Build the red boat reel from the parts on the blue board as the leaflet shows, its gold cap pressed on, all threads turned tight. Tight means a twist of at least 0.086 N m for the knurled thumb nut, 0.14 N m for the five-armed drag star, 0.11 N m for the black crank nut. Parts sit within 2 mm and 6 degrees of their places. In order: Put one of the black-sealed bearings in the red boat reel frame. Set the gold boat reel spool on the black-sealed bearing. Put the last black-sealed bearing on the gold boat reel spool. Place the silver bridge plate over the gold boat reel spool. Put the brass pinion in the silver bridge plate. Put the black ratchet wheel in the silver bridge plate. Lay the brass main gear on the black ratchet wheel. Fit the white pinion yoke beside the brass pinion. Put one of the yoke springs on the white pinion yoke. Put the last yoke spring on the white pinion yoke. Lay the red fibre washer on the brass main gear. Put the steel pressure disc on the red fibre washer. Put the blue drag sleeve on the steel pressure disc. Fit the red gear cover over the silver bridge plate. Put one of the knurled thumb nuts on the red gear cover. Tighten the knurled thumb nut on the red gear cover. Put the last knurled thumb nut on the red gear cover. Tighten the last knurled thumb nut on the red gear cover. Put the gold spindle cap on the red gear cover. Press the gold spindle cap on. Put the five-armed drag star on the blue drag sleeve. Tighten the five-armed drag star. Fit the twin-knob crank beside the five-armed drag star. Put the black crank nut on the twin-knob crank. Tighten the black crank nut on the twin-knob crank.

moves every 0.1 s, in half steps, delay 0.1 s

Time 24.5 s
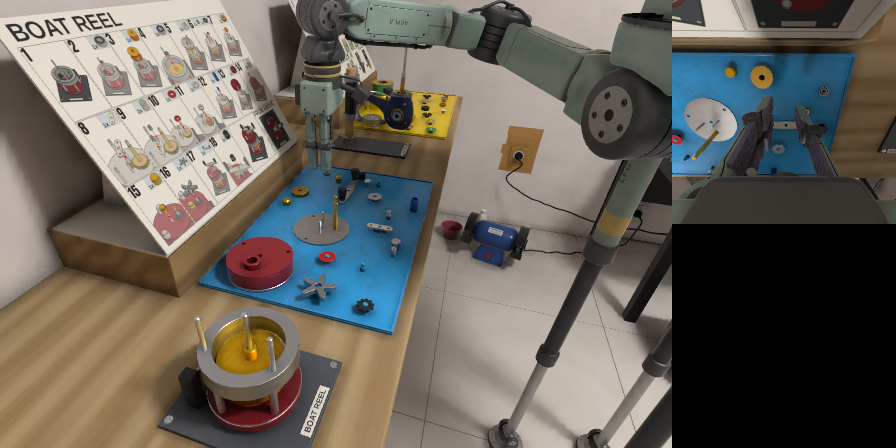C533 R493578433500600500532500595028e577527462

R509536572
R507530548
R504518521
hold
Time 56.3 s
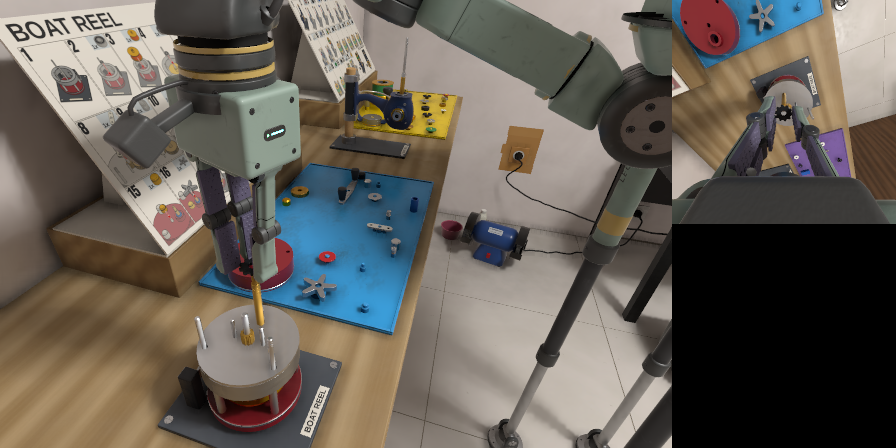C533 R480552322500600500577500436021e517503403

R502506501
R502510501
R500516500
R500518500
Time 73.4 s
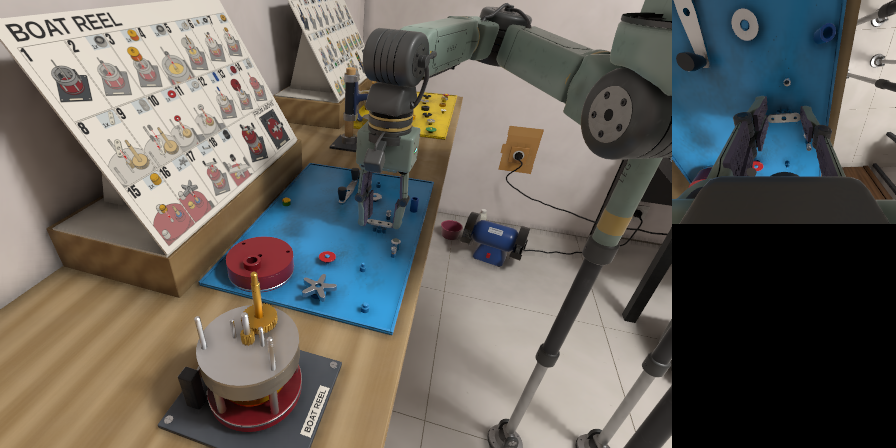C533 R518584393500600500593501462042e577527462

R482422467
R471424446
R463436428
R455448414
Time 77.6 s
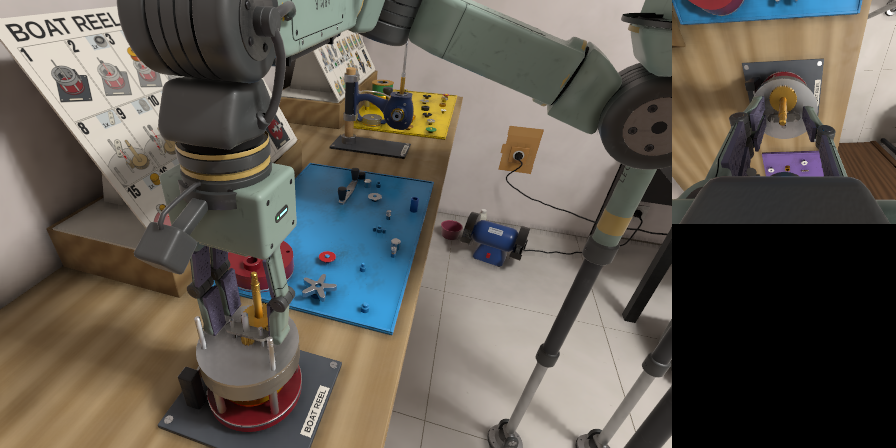C533 R478567318500600500593500463049e514508401

R500442500
R500420500
R504412505
R513414517500496500500
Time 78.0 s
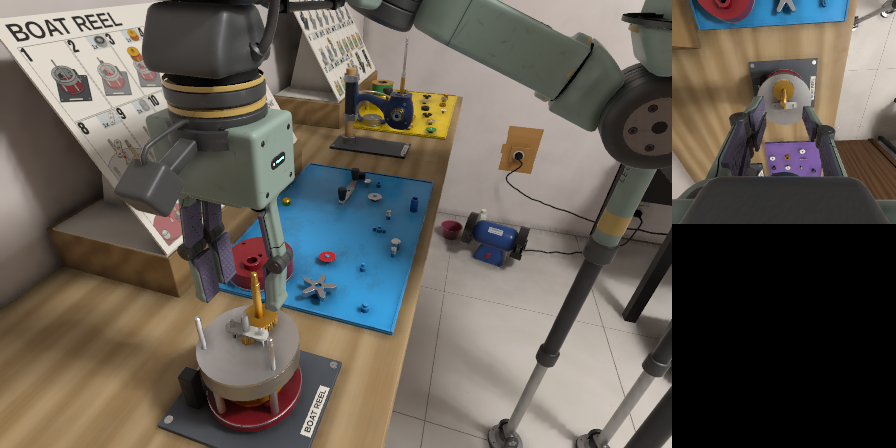C533 R479552318500600500593500463049e517501399

R527430534500492500500
R544476556500488500500
R556522572501484498470
R555550576501484498500
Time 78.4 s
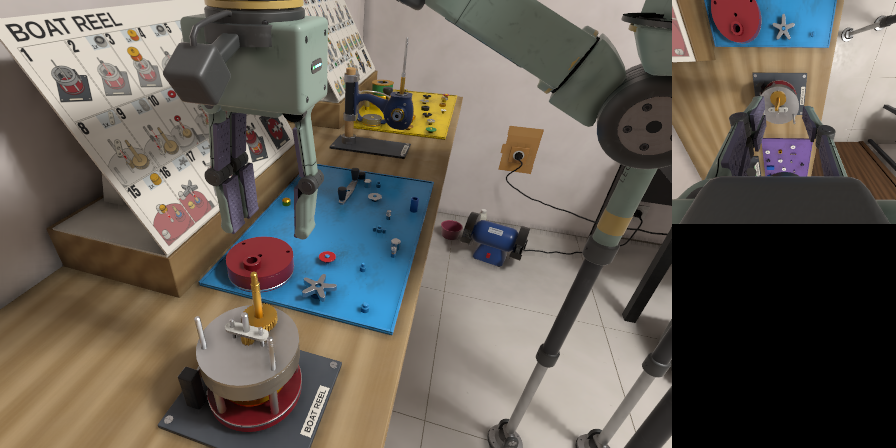C533 R486544327499600500595501470049e521497406

R556560574501484498500
R557564573499484497500
R557562573499484497500
R556562572501484498500
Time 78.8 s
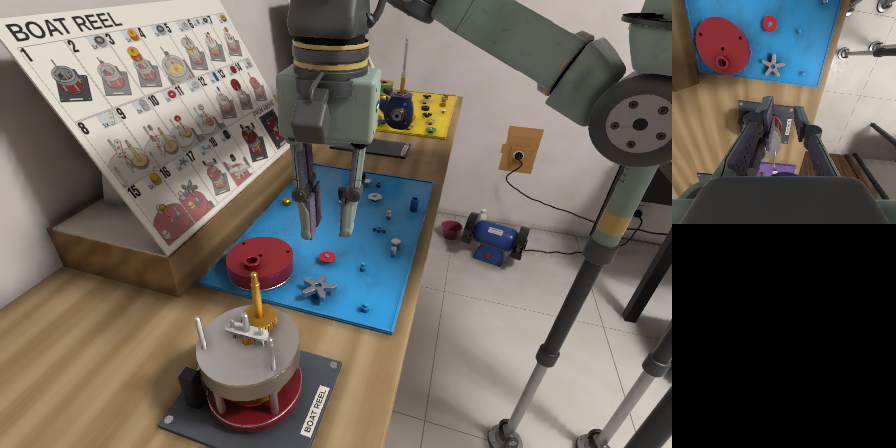C533 R498557343500600500598500482021e529504425

R557562573501484498500
R554560571500486500500
R555562573501486498500
R557562573501484498500
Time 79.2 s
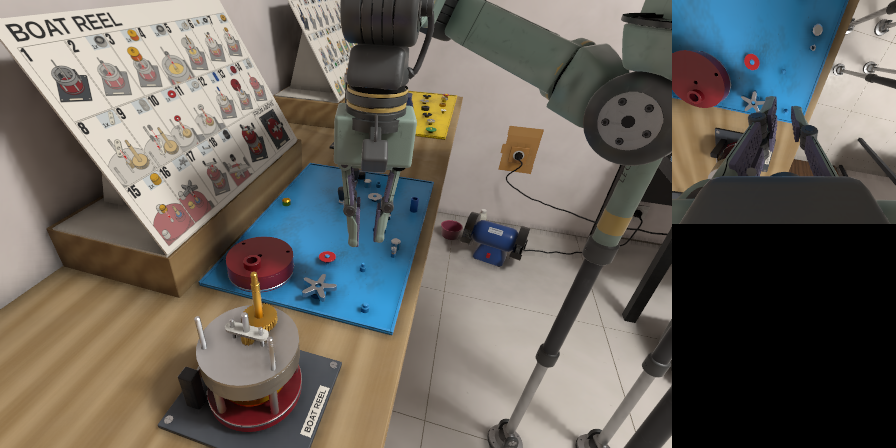C533 R510570359499600500600501493019e541512441

R551558567501484498500e571548557
R541548554500488500500e561544542
R529536538500492500500
R517520519
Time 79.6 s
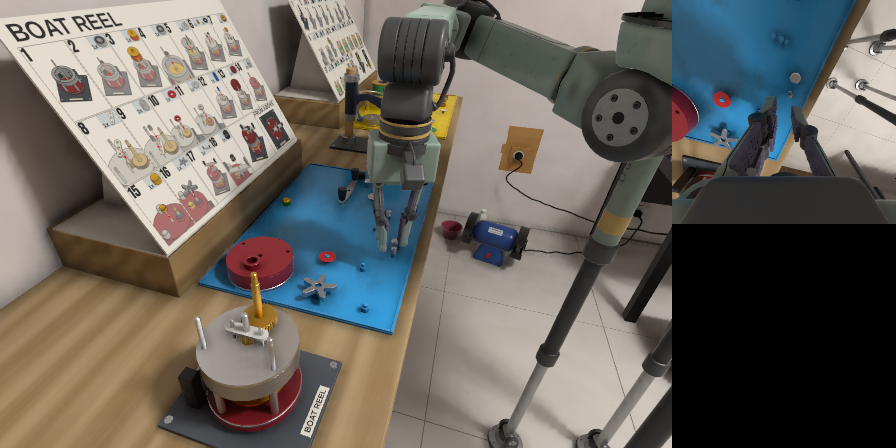C533 R520581372499600499600501503019e556523454

R506506506
hold
hold
R499510502
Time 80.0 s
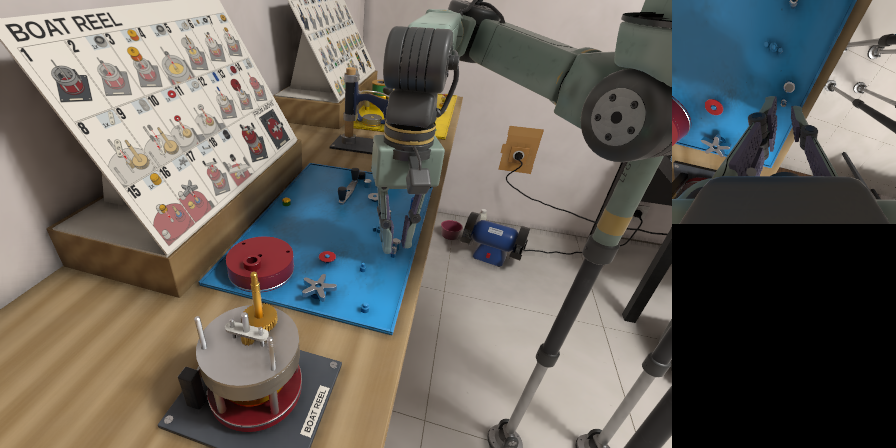C533 R521583373500600500600500504019e559525456

R499520502
R500522500
R500518500
hold
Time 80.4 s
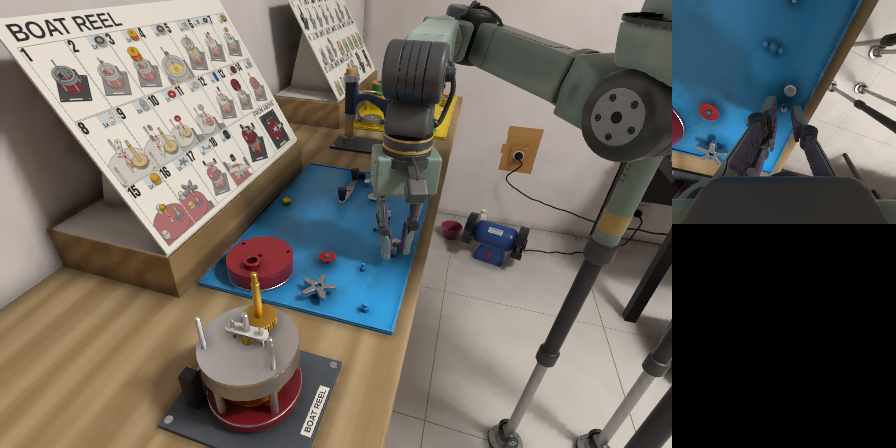C533 R521587373500600500600500504019e559526456

R500502500
hold
hold
R500500500500500500482
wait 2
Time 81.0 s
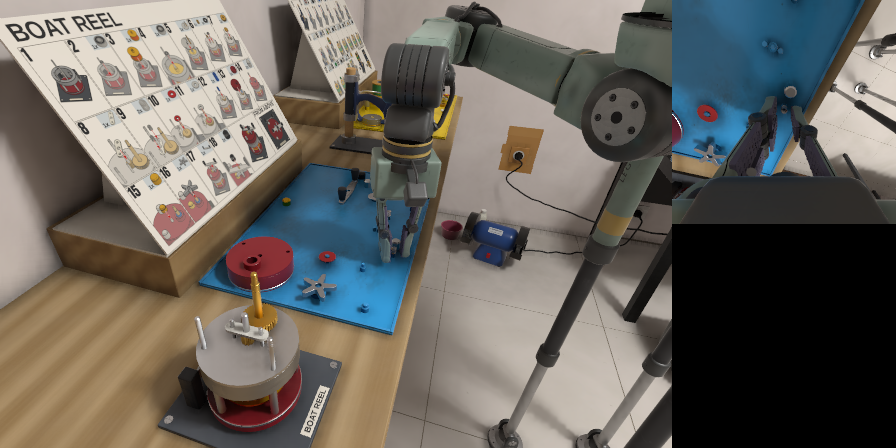C533 R521588373500600500600500504016e559527456

hold
hold
hold
hold
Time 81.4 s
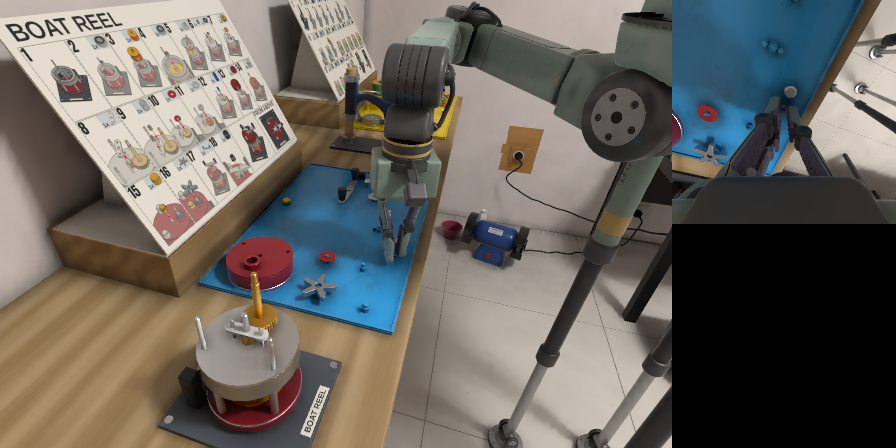C533 R521588373500600500600500504008e559527456

hold
hold
hold
R498472499
R494444494500504500500
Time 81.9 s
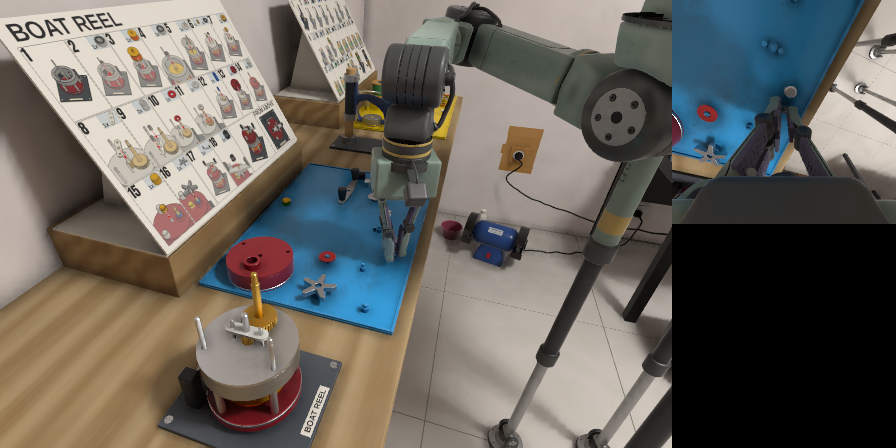C533 R521588373500600500600500504007e559527456

R485424482501512498500
R474420469501520498500
R458422453500530500500
R447434437500540500500
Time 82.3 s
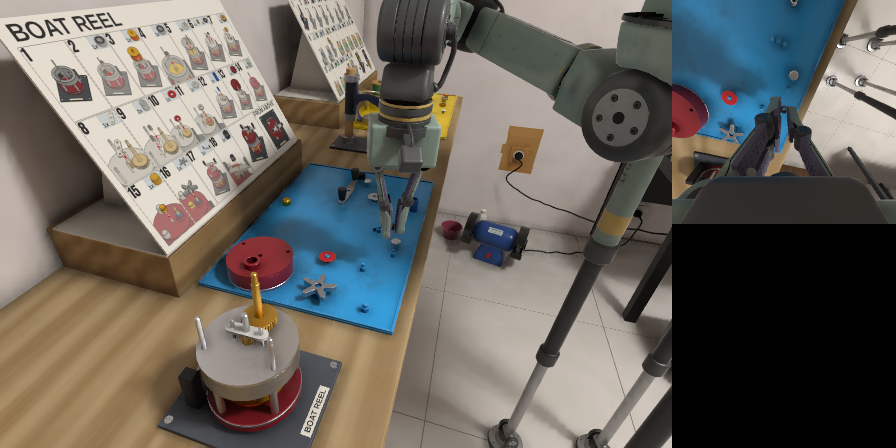C533 R518573370500600500600500496007e555518452

R437444426500548500500
R434454422499550502500
R434458422499550502500e432472426
R435458425499550502500e432490426
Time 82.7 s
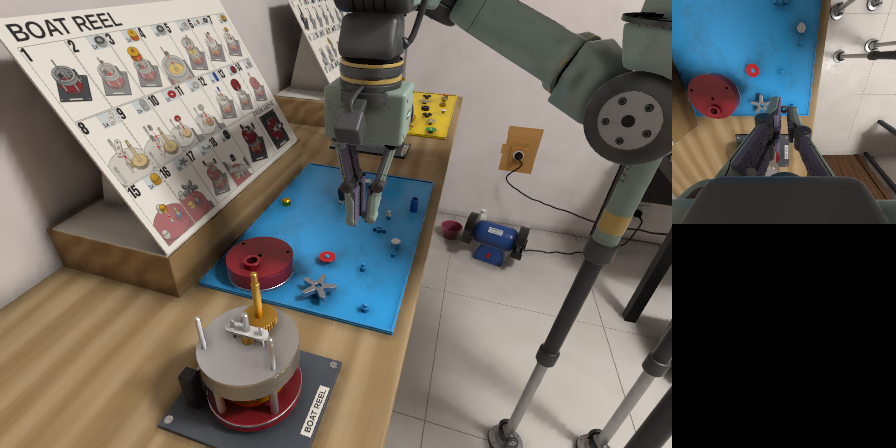C533 R505560355501600500593500463007e540505438

R433458424499550502500e441482422
R436458423499548502500e450474415
R434460422499550502500e446494413
R431468423501550503500e452498412
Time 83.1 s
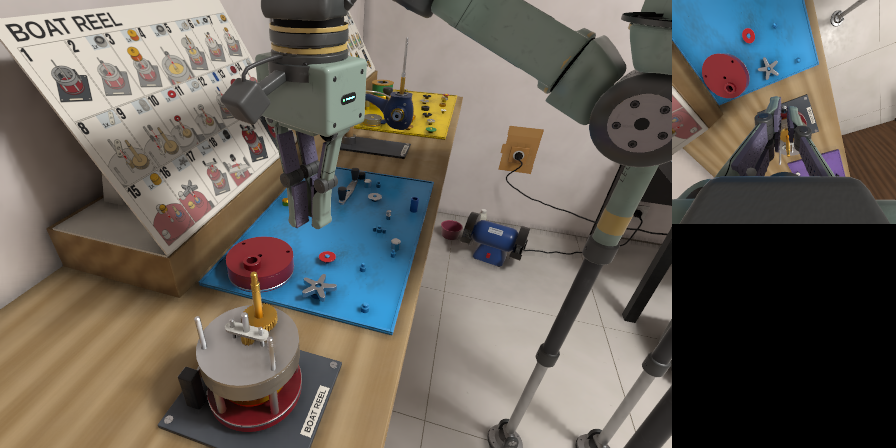C533 R491551338501600500573499432007e527501420

R431490420501552503500
R438512427501548503500
R452528447499536502500
R468536468499522502500
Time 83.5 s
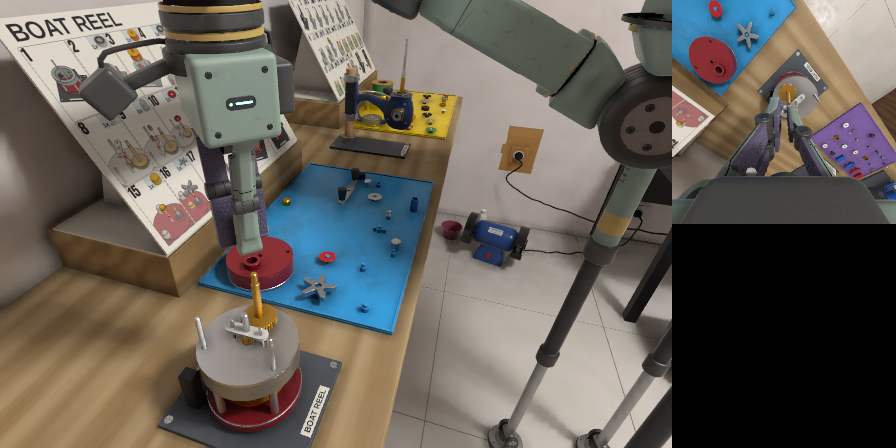C533 R477548321501600501543500410007e517500400

R485526486499510502500
hold
hold
hold
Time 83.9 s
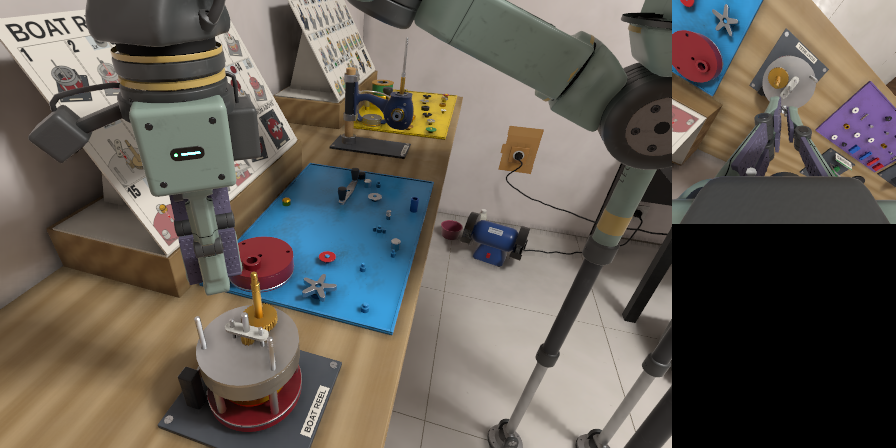C533 R473553317500600500533500406007e515502396

R500510500
R500522500
R500536500
R500544500
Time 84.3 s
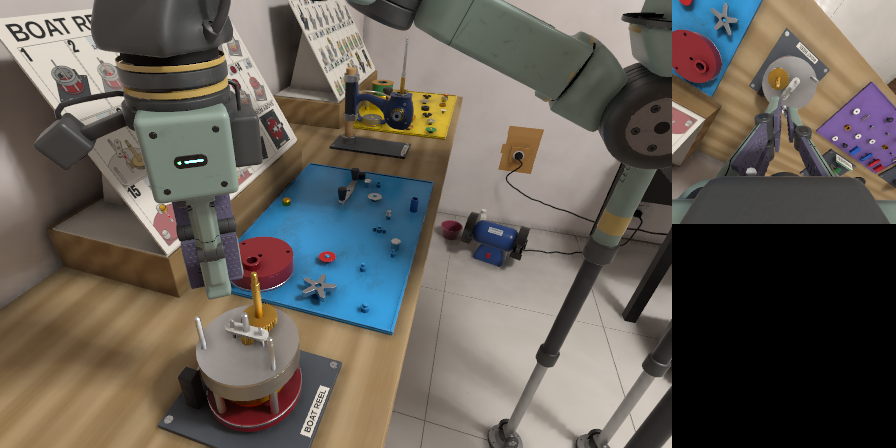C533 R473555317500600500533500406007e515503396

R500542500
R500534500
R500526500
R500518500
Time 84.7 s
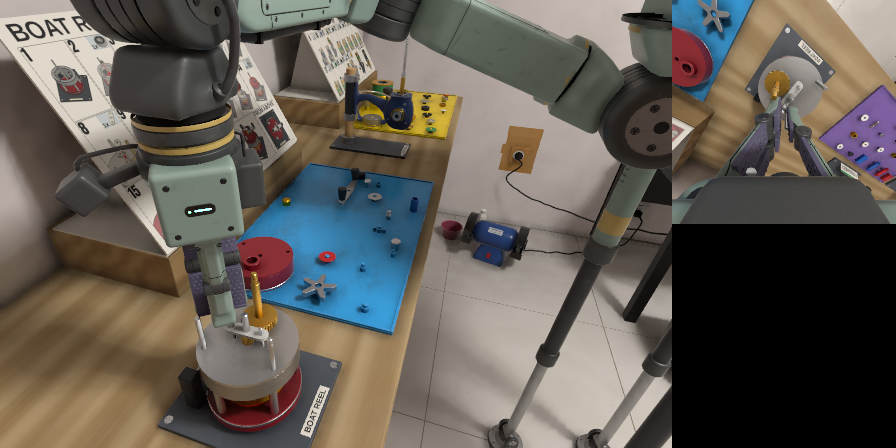C533 R473563317500600500533500406007e514507397

R500508500
hold
hold
R500500500500500500510
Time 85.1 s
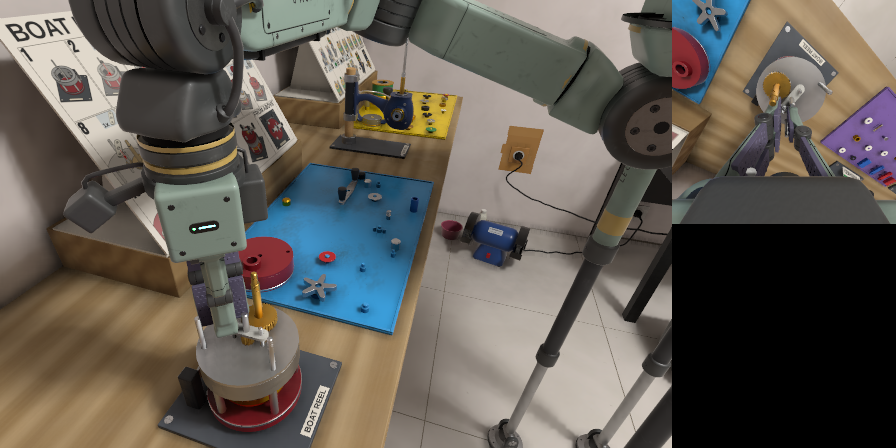C533 R473566317500600500533500406007e513508397

R500500500500500500505
hold
hold
hold
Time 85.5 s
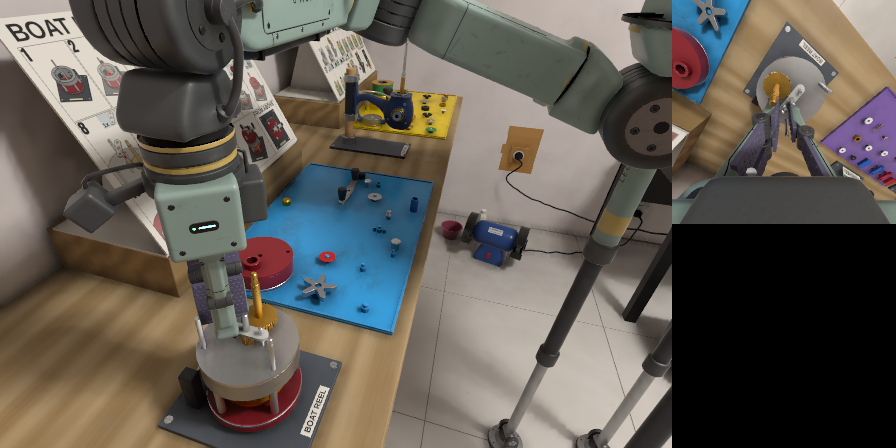C533 R473566317500600500533500406012e513508397

hold
R500472500
R500444500
R502424501500502500500
R507418508500504500500
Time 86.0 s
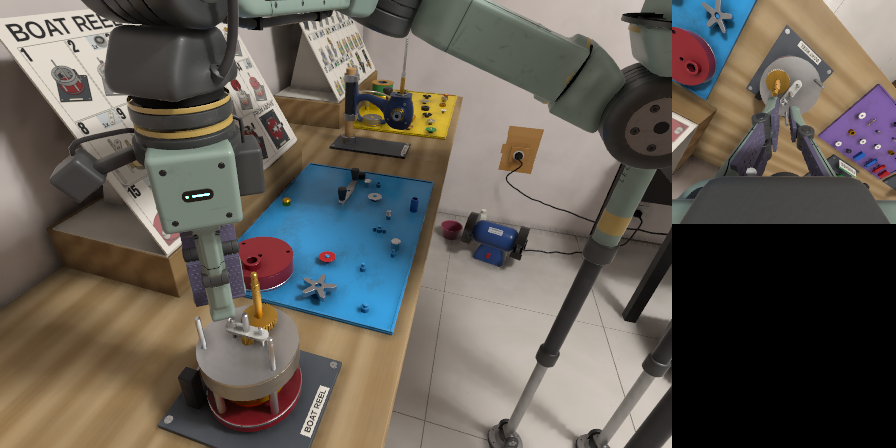C533 R473558317500600500533500406012e514505397

R519428532500512500500
R531448555500522500500e524486551
R543484574500530500500e523512576
R549518582501536498506e531516590
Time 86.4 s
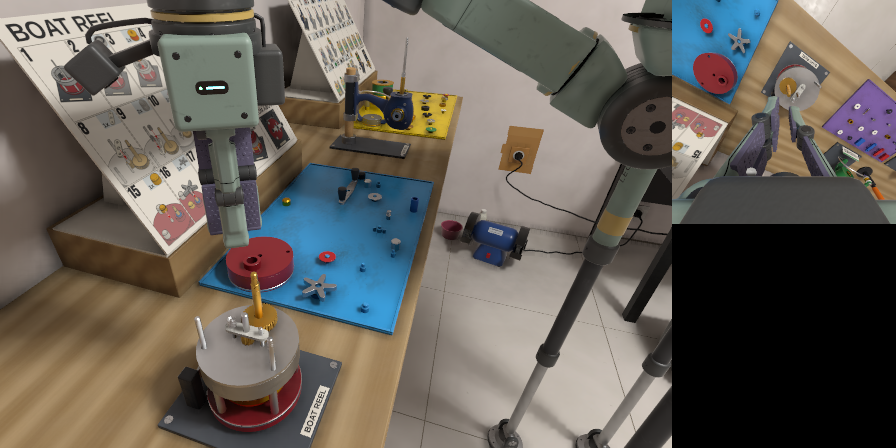C533 R479544327499600500519500402012e520500406

R552538586501538498500
R554544587501538498500
R552544586501536498500
R550544585499534497500
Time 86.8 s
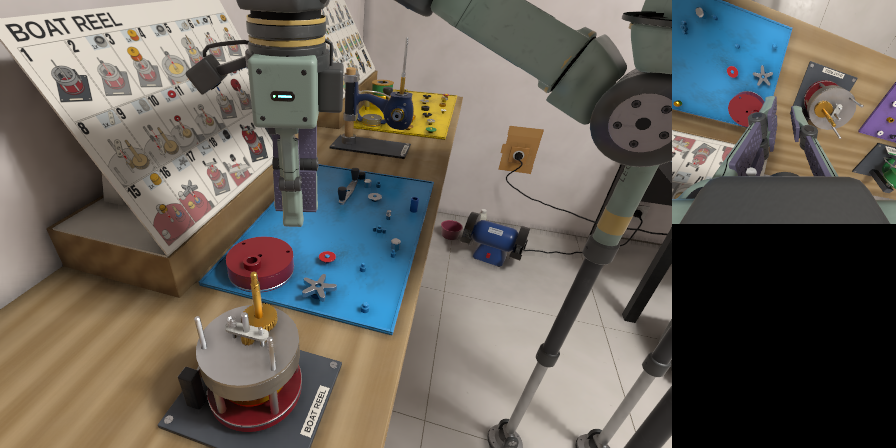C533 R489552343499600500494500400018e528501421

R552544586498536499500
R550542585500536500500
R550542585501536498500
R549542582501534498500e577520563
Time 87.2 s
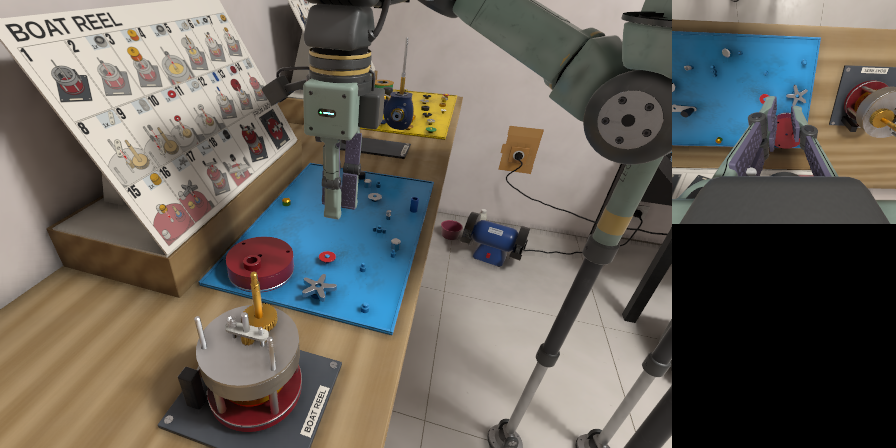C533 R501562364499600500465500406018e547504443

R551542583501534498500
R550542585501536498500
R550542585501536498500
R549542582501534498500
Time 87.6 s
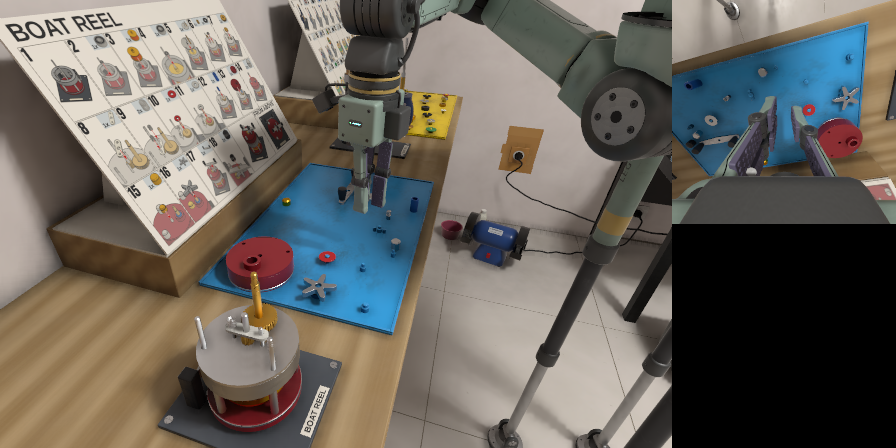C533 R511570380500600500444500417018e562507452

R551544583500534500500
R548542577500532500500
R536540561501526498500
R524532542501518498500
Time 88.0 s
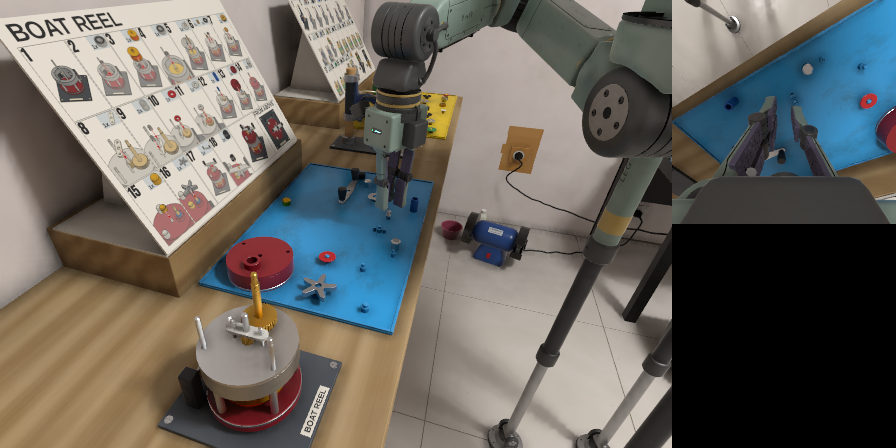C533 R521580397500600500425499433018e584511460

R513518521501510498500
hold
hold
hold
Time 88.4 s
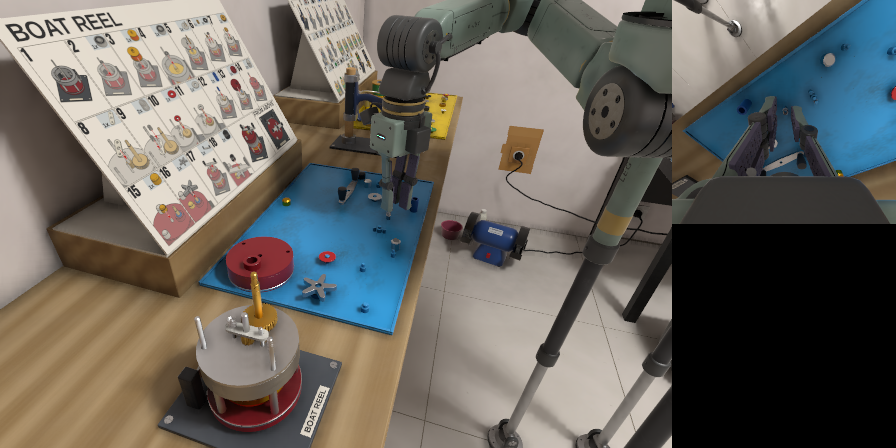C533 R524583401500600500421500438018e591513461

hold
R498510499
R499520497
R499522497e495516504
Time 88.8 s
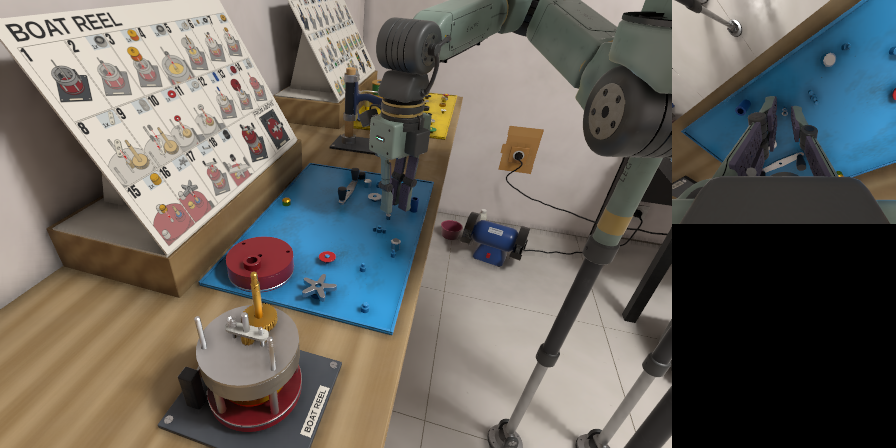C533 R524585401501600500421500438018e590513461

R500518500
R500510500
hold
hold
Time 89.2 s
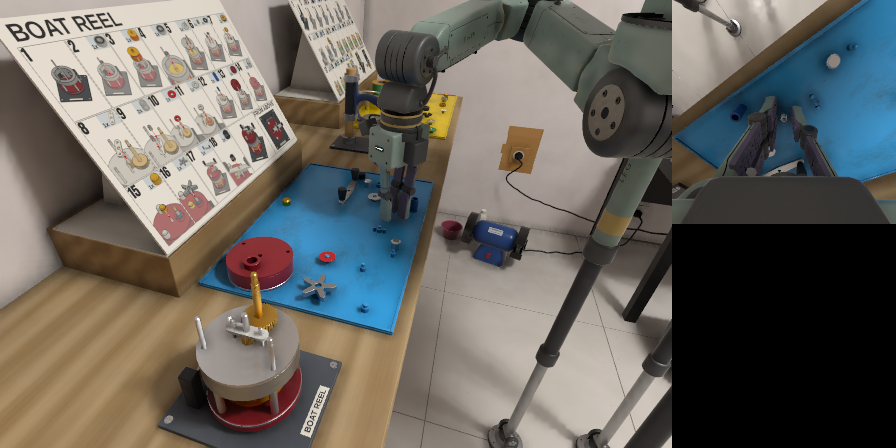C533 R523588401500600500422500438018e589516461

hold
R500500500500500500482
hold
hold
hold
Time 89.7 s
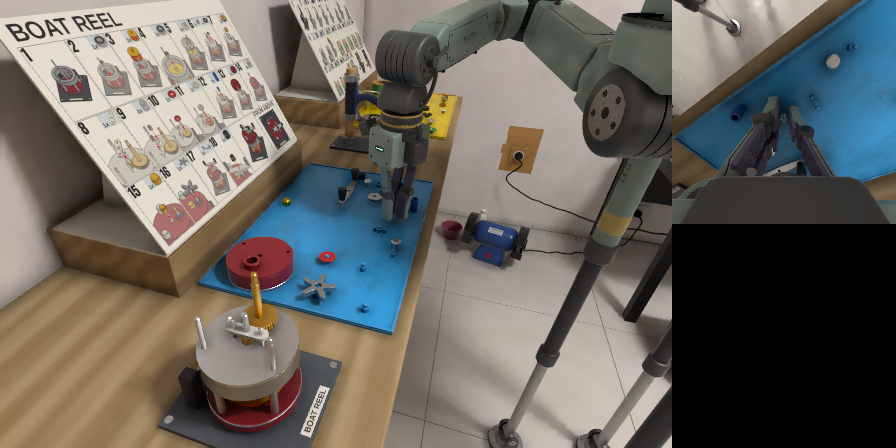C533 R523588400500600500422500438009e589516461

hold
hold
hold
hold
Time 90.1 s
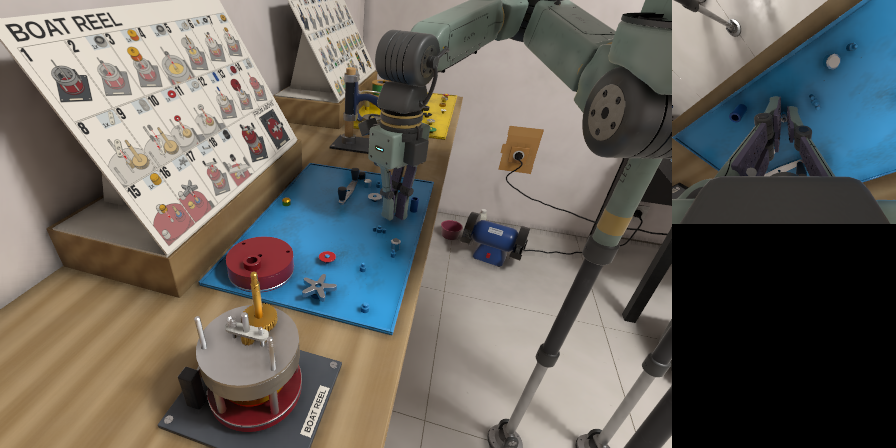C533 R523588400500600500422500438008e589516461

hold
hold
R498474499
R497446494
R490428481
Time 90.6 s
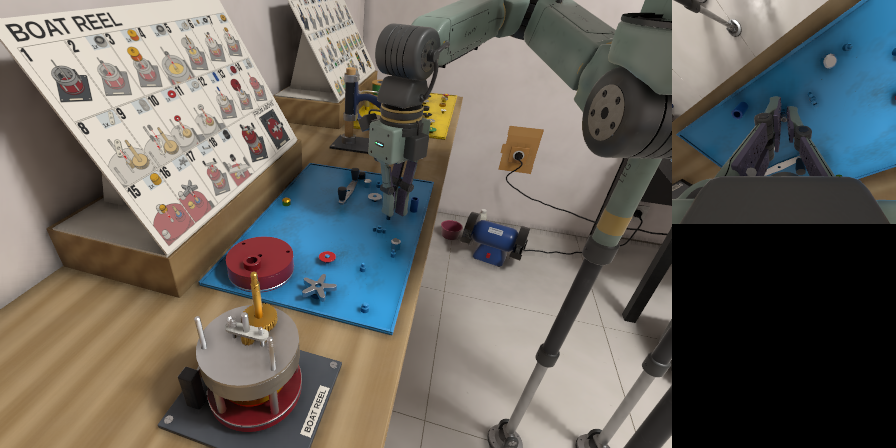C533 R523584400500600500421500438007e589515461

R482424464
R471430442500502500500
R464444423e411480478
R459456411500502500500e391498473
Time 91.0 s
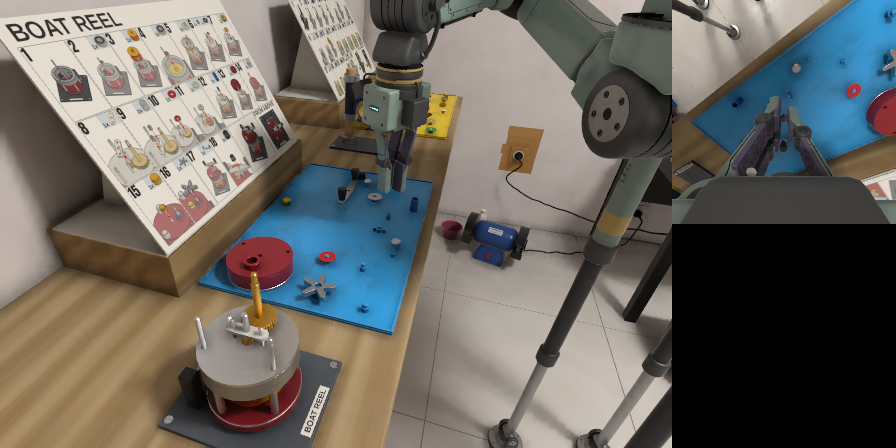C533 R519568391500600501421500439007e583506458

R457468410e390494462
R456470405499504502500e385504454
R456470405e394500448
R457472408497502501500e409484438
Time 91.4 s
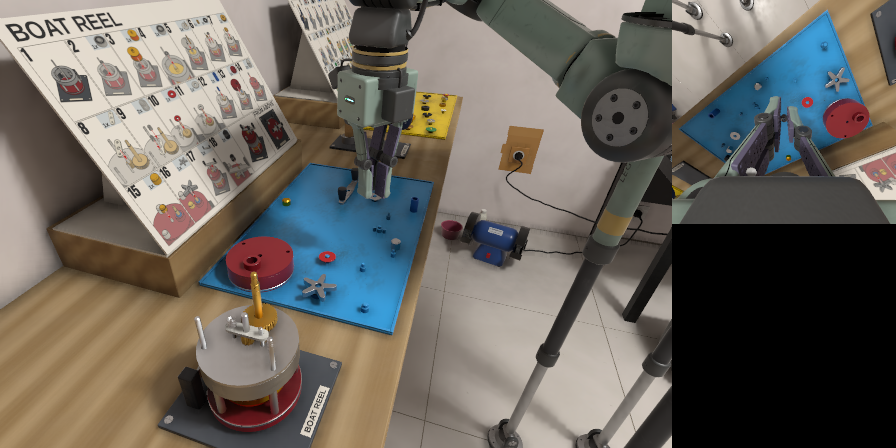C533 R509561371500600501420500440007e558505450

R455470407500502500500e409490431
R457470408500504500500e411506427
R456470405e419498420
R455472407499502502500
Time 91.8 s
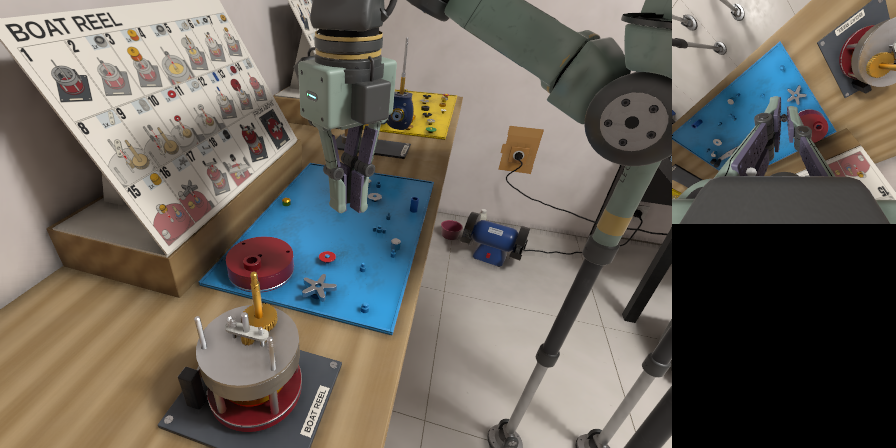C533 R500554351501600501418501442007e538504435

R457470408499502502500
R457472408499502502500
R455474407499502502500
R456492409499504502500
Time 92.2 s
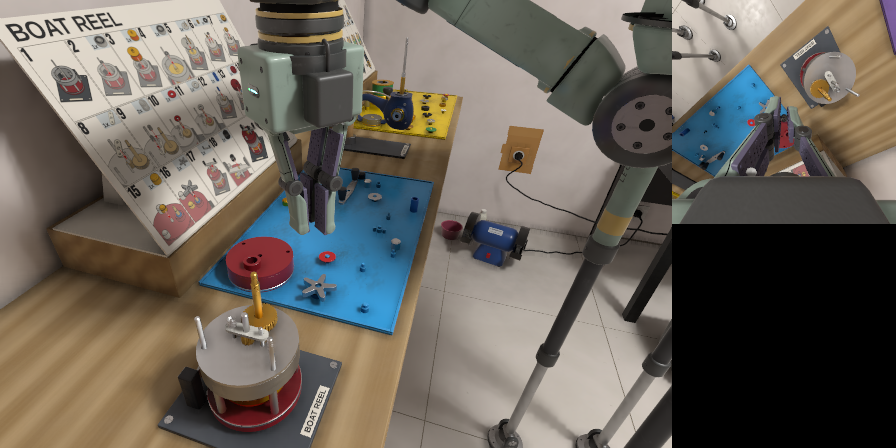C533 R490548331501600501418501443007e525499416

R459510416
R468526440
R481532461
R491524483
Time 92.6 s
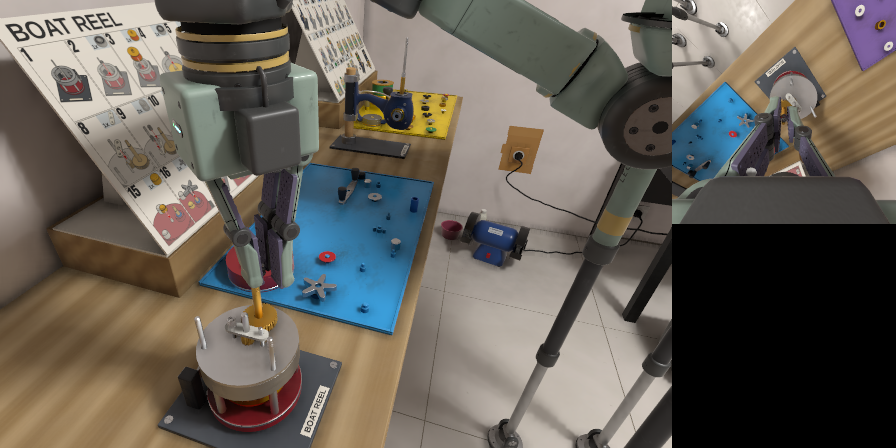C533 R483551314501600501417501445007e517499398

Re496510500
hold
hold
R499508502
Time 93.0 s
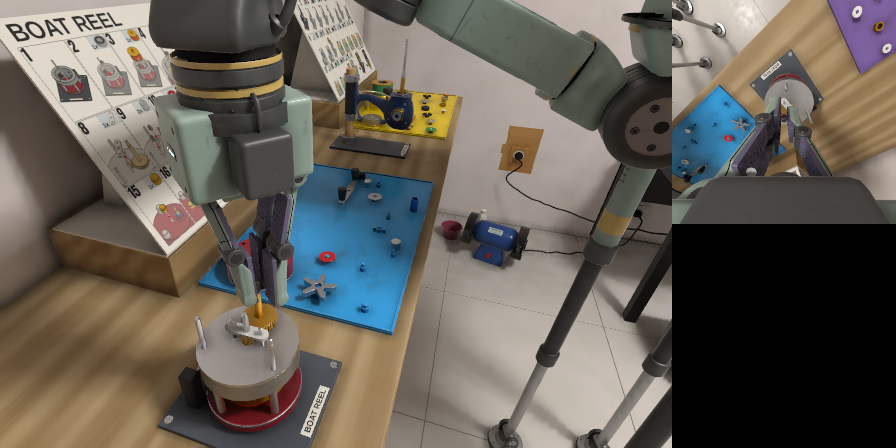C533 R482553313500600500417500445007e516501397

R499520502
R499534502
R500544500
R500544500
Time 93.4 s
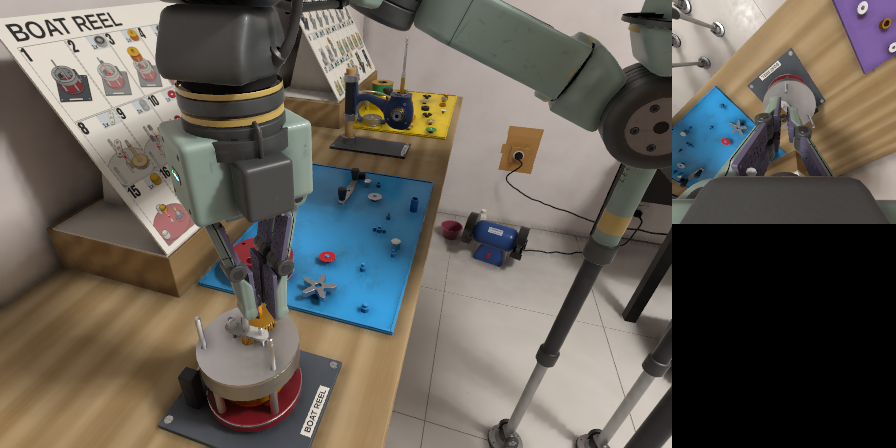C533 R482558314500600500417500445007e515503397

R500534500
R500526500
R500518500
hold
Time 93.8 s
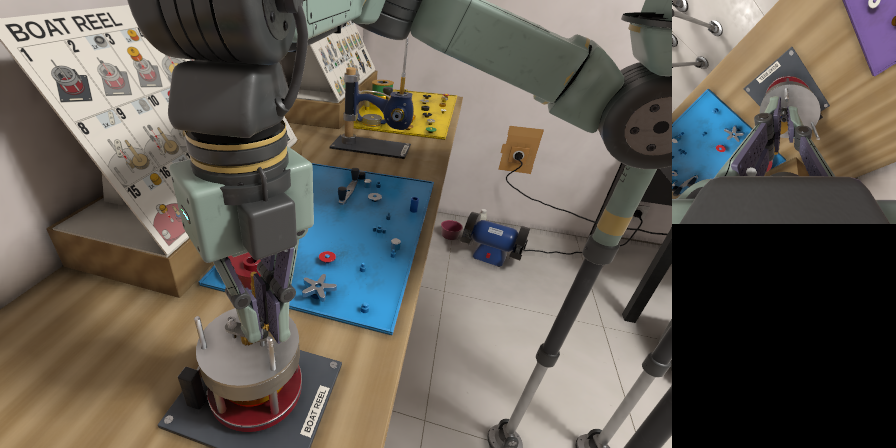C533 R482564314500600500417500445008e514506398

hold
R500506500
R500496500500502500500
R500486500
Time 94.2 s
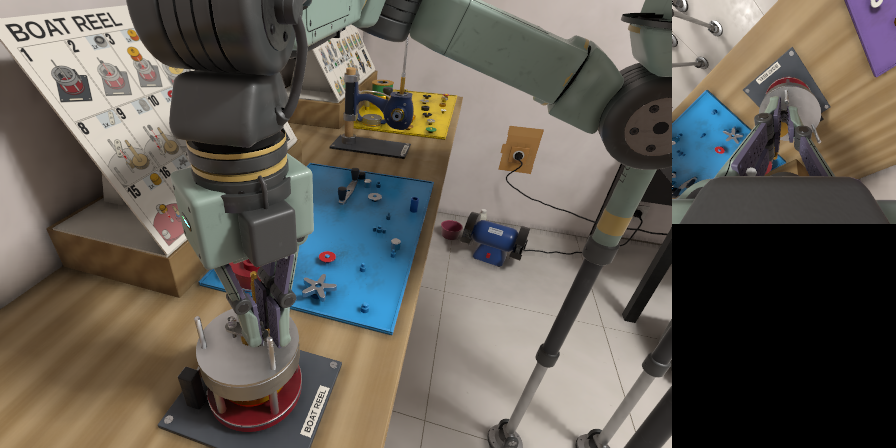C533 R482565313500600500417501445008e514507398

R501492498
R501500498
R501504498
R501504498
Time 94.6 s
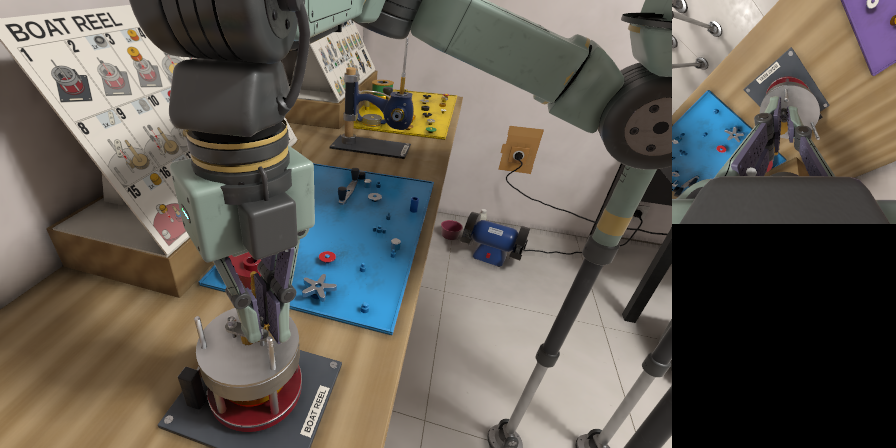C533 R482564313500600500416500445007e514506398

R500506500
hold
hold
hold
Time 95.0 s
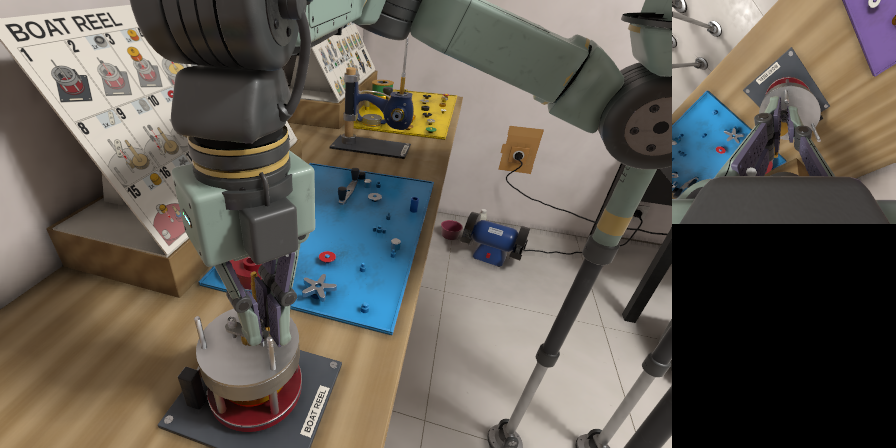C533 R482565313500600500416500445007e514506398

hold
R500504500
R500508500
hold
hold
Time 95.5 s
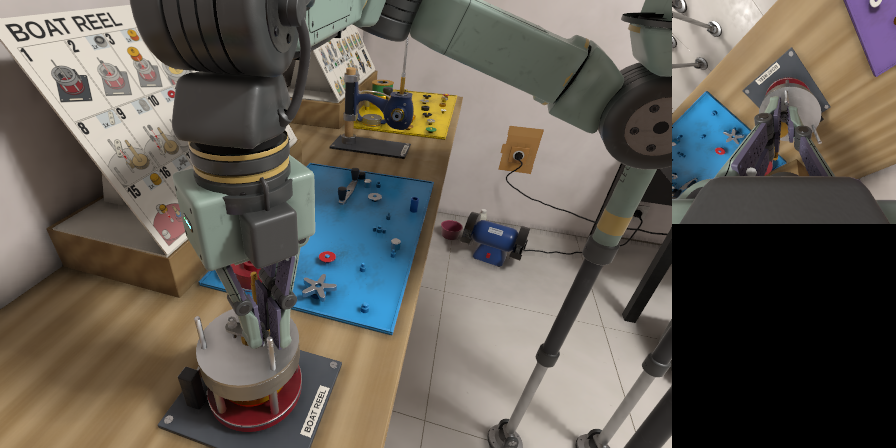C533 R482566313500600500416500445007e514506398

hold
R500500500500500500510
R500500500500500500505
hold
hold
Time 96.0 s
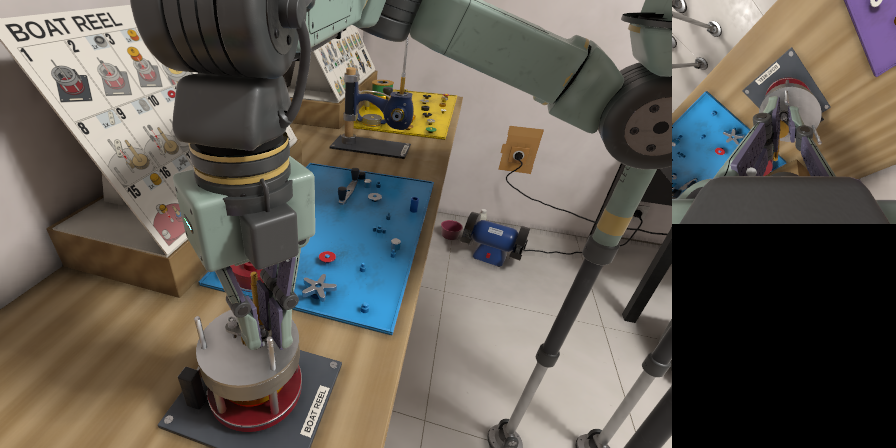C533 R482566313500600500416500445013e514506398

hold
hold
R500476500
R500450500
R502428501
